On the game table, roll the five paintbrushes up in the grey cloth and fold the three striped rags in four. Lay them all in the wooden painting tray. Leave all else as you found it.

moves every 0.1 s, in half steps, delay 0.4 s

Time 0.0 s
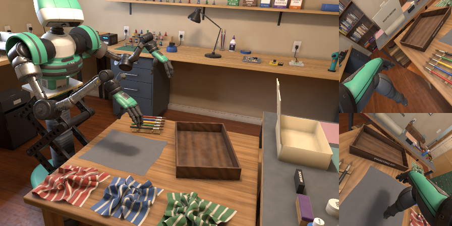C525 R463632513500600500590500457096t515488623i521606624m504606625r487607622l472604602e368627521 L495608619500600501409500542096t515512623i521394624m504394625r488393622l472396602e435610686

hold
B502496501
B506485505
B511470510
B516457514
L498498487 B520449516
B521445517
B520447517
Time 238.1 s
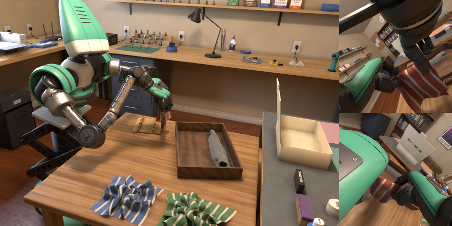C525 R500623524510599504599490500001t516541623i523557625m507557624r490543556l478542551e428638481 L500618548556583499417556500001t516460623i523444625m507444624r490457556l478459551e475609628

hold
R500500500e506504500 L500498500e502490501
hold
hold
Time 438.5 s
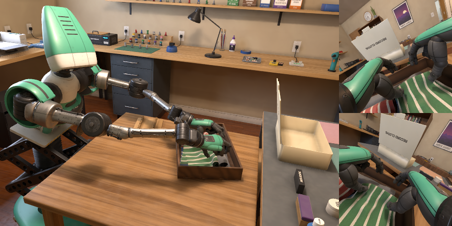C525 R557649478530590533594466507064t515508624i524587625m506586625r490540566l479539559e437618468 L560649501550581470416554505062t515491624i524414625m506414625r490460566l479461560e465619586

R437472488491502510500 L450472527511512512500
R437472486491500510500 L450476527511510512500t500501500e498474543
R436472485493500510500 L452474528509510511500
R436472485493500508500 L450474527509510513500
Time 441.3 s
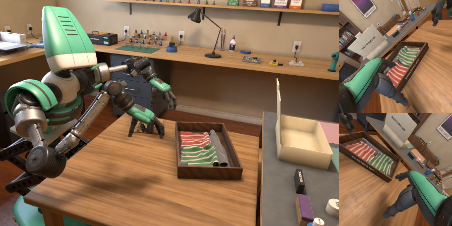C525 R484622463503600504600497500096t515488623i524605624m506606625r490540566l479539559e405631427 L500622533511599490413514547096t515512623i524396625m506394625r490460566l479461560e455600630

Rr497565540l492559539
Rr500548517l492560517
Rr501526501l496541496
Rr500512498l500513495
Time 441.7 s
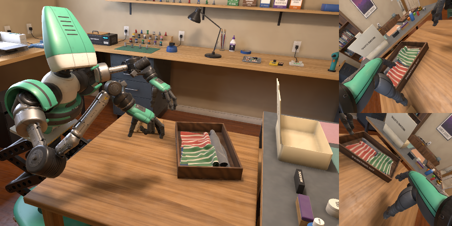C525 R484622463503600504600497500096t515488623i522605624m506606625r489542595l480537577e405631427 L500622533511599490413514547096t515512623i524396625m506394625r490460566l479461560e455600630

R502500501l500506497
R508502507499500502500l500503498
R515506513498500506500
R524510519498500508500
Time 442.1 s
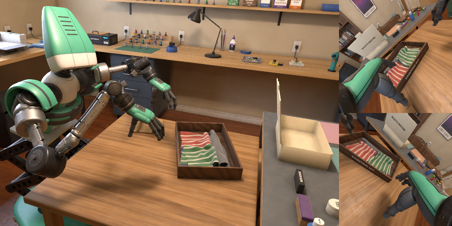C525 R484622463503600504600497500096t515488623i521605624m504606625r488599624l471598605e405631427 L500622533511599490413514547096t515512623i524396625m506394625r490460566l479461560e455600630

R531512524498500508500
R537516530497500510500
R542518533495500511500
R546518534494500513500
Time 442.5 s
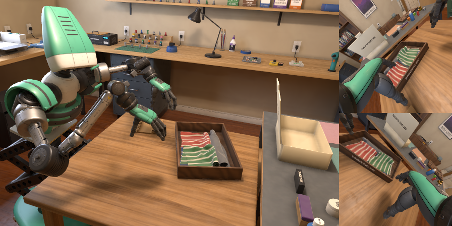C525 R486623465501600503600499500096t515488623i521605624m504606625r487607622l472602604e407630428 L500622533511599490413514547096t515512623i524396625m506394625r490460566l479461560e455600630

R548520537496500513500
R548520537496500513500
R548522537497500512500
R544524534497500512500
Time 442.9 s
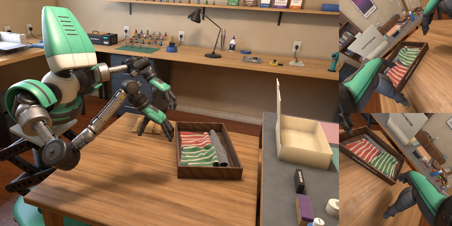C525 R494627471493600500600507500096t515488623i521605624m504606625r487607622l472601604e415628434 L500622533511599490413514547096t515512623i524396625m506394625r490460566l479461560e455600630

R541532531496498513500
R536540525498500514500
R529548521500500515500
R523550515499500512500
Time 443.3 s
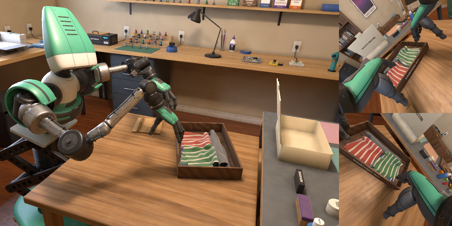C525 R503630477483599498599517500096t515488623i521605624m504606625r487607622l472601604e425625444 L500622533511599490413514547096t515512623i524396625m506394625r490460566l479461560e455600630

R518548511500500508500
R510546507500500506500
R505544504
R501538502
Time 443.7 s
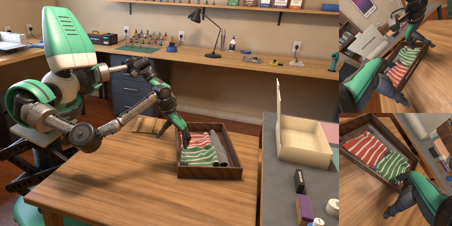C525 R511640483471596497596529500096t515488623i521605624m504606625r487607622l472601604e431622453 L500622533511599490413514547096t515512623i524396625m506394625r490460566l479461560e455600630

R498534501e493512494
R498528501
R498524499
R498520499
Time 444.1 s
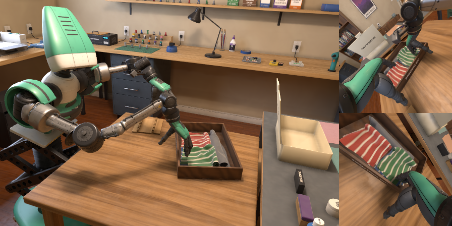C525 R513650485467594497594533500096t515488623i521605624m504606625r487607622l472601604e432624457 L500622533511599490413514547096t515512623i524396625m506394625r490460566l479461560e455600630

R500512500
R500506500
hold
hold
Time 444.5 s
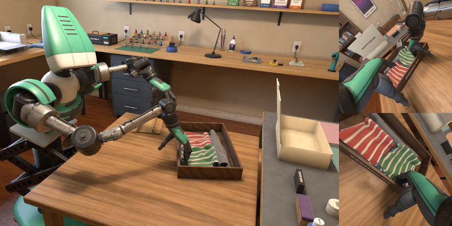C525 R513655485467594497595533500096t515488623i521605624m504606625r487607622l472601604e431627456 L500622533511599490413514547096t515512623i524396625m506394625r490460566l479461560e455600630

R498502501
R498504501
R498504499
R498504499
R498504501
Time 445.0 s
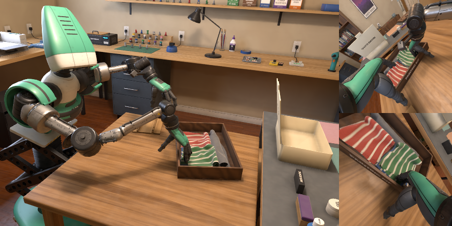C525 R513657485468595497595532500096t515488623i521605624m504606625r487607622l472601604e431628456 L500622533511599490413514547096t515512623i524396625m506394625r490460566l479461560e455600630

R498504501
R498502499
hold
hold
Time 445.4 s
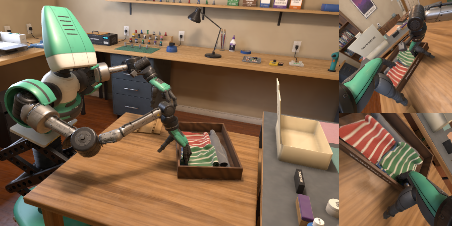C525 R513658485468595497595532500096t515488623i521605624m504606625r487607622l472601604e430628455 L500622533511599490413514547096t515512623i524396625m506394625r490460566l479461560e455600630

R500500500
hold
hold
R500502500
hold
Rm500499501
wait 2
R499502498
R500502494
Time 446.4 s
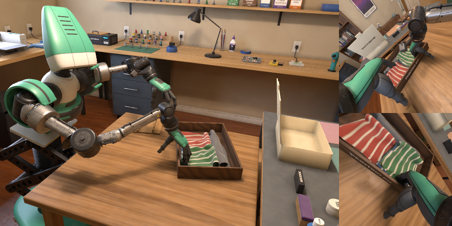C525 R512659485468595497595532500096t515488623i521605624m504606625r487607622l472601604e430629455 L500622533511599490413514547096t515512623i524396625m506394625r490460566l479461560e455600630

R501502490
R501500490
R503500490m499501500
R503500490
R503500490m499501499
R500500492
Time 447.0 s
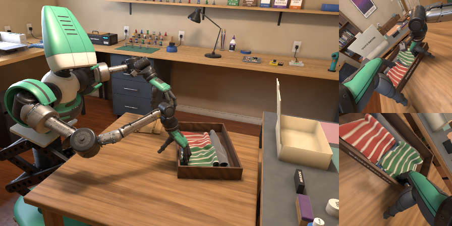C525 R513659484468595496595532501096t515488623i521605624m505606626r487607622l472601604e430629455 L500622533511599490413514547096t515512623i524396625m506394625r490460566l479461560e455600630

Rm499502499
R501500498
hold
R500500500
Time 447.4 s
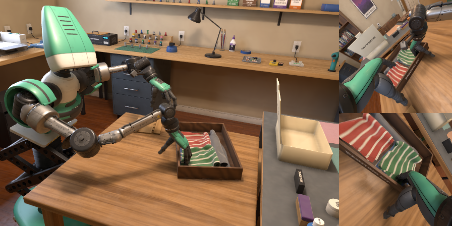C525 R513659482468595497595532501096t515488623i521605624m504605626r487607622l472601604e430629455 L500622533511599490413514547096t515512623i524396625m506394625r490460566l479461560e455600630

Rm500501500
hold
R500498500m500501501
R498488499
R498476499
R500462500
R498452501m500499500
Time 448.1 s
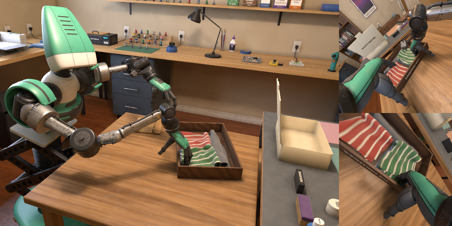C525 R513659482468595497595532500096t515488623i521605624m504606625r487607622l472601604e430628455 L500622533511599490413514547096t515512623i524396625m506394625r490460566l479461560e455600630

R494442500499500498500
R488438499500500494500
R482436497501500490500
R477436493501500488500
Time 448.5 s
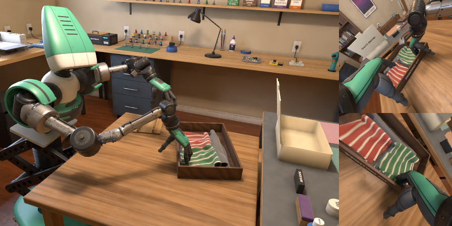C525 R513655482468595497595532500096t515488623i521605624m504607626r487607622l472601604e430627455 L500622533511599490413514547096t515512623i524396625m506394625r490460566l479461560e455600630

R471440492500500485500
R465446486500500485500
R454460478501500488500e470506454
R448470472505500489500
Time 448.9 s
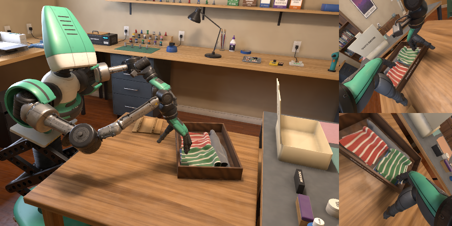C525 R512644481471596497596529500096t515488623i521605624m504607626r487607622l472601604e430623453 L500622533511599490413514547096t515512623i524396625m506394625r490460566l479461560e455600630

R443476467505500489500
R443478467505500489500
R446480470505500489500
R448480470505500491500
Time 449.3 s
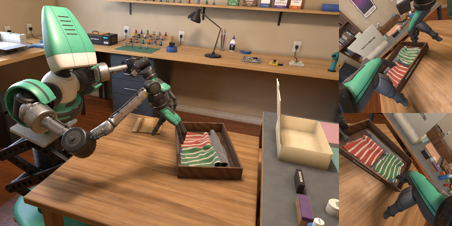C525 R504631478482598497598518500096t515488623i521605624m504607626r487607622l472601604e426624445 L500622533511599490413514547096t515512623i524396625m506394625r490460566l479461560e455600630

R454482472502502492500
R459484476502500492500
R466486480504500493500
R472488483504500495500
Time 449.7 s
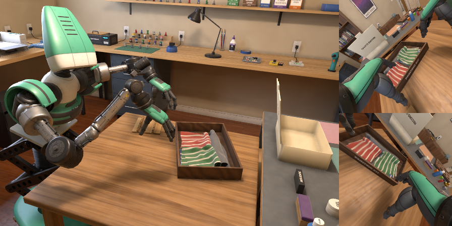C525 R493627472491600500600509501096t515488623i521605624m504607626r487607622l472601604e416628435 L500622533511599490413514547096t515512623i524396625m506394625r490460566l479461560e455600630

R477490487501500496500
R482494491501500498500
R491496495
hold
